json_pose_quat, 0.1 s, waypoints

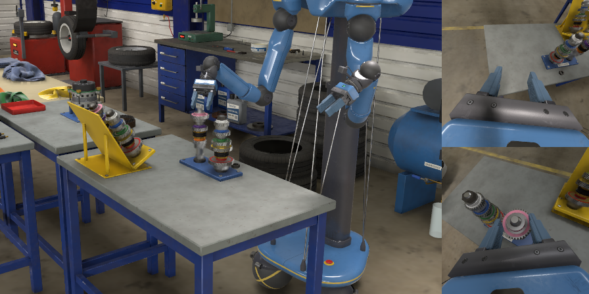R 587 -194 259, 60 44 -67, 59 -81 0, 55. L 433 350 323, 74 -28 -61, -36 -93 -1, 55. Base. Camera 2038 1685 815, -61 -73 -30, -77 64 1
{"right": {"position": [0.587, -0.194, 0.259], "rotation": [0.125, -0.868, -0.282, -0.388], "gripper": 0.055}, "left": {"position": [0.433, 0.350, 0.323], "rotation": [0.075, 0.881, -0.168, 0.435], "gripper": 0.055}, "base": [0.000, 0.000, 0.000]}

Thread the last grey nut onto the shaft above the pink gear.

{"right": {"position": [0.541, -0.234, 0.289], "rotation": [0.127, -0.867, -0.285, -0.388]}, "left": {"position": [0.454, 0.281, 0.283], "rotation": [0.100, 0.859, -0.329, 0.379], "gripper": 0.050}}
